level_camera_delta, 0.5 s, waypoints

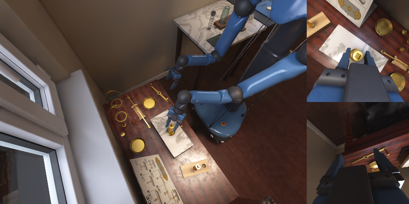R 70 991 713, -36 92 -16, 29 -5 -96, 94. L 53 901 315, -31 83 -46, -83 0 56, 44. Base. Camera 1054, -6 88 48, 100 6 0

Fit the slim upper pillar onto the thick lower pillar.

R500500500 L515463510500502500500 B500500500
